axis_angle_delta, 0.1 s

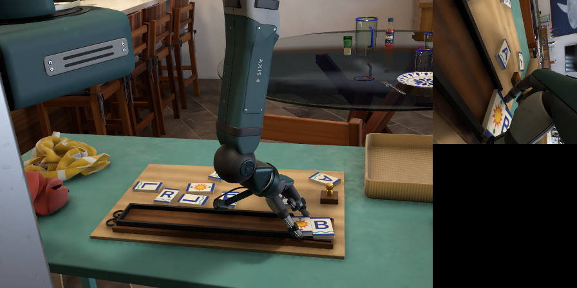R 489 -119 40, 21 -50 -84, 93 37 0, 45, tips 15 6 124, 15 87 125, 6 44 67. Base. Camera -256 -573 590, 68 62 -39, 65 -76 -7

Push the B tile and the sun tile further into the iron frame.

position: 0.3 -0.3 0.0; rotation: 0.67 0.22 -0.71 7.8; gripper: 3.0; thumb: 0.0 0.5 0.0; index: 0.1 -0.4 0.0; middle: 0.0 0.0 0.0
base: 0.0 0.0 0.0
